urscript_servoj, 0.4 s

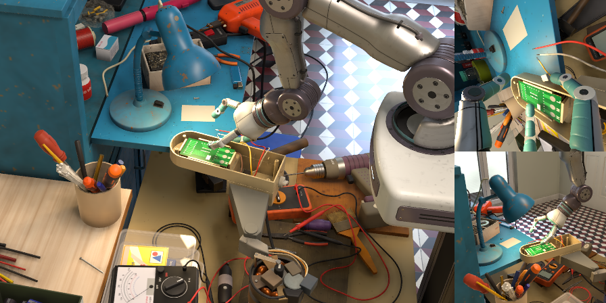R joints 22 69 131 -64 -151, 433 -151 49, 65 -27 -71, -40 68 -62, 66, tips 0 -39 123, 34 20 123, -34 20 123. Torso joints 686. Camera 310 1024 1103, 7 -73 -68, -99 -13 4
servoj([0.3866, 1.1978, 2.2857, -1.1219, -2.6416])
rq_move(115)
set_thumb([0.000, -0.039, 0.123])
set_index([0.034, 0.020, 0.123])
set_middle([-0.034, 0.020, 0.123])
set_torso([0.686])

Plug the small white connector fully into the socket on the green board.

servoj([0.3848, 1.2203, 2.2745, -1.1406, -2.6346])
set_thumb([0.000, -0.039, 0.124])
set_index([0.035, 0.020, 0.123])
set_middle([-0.034, 0.020, 0.124])
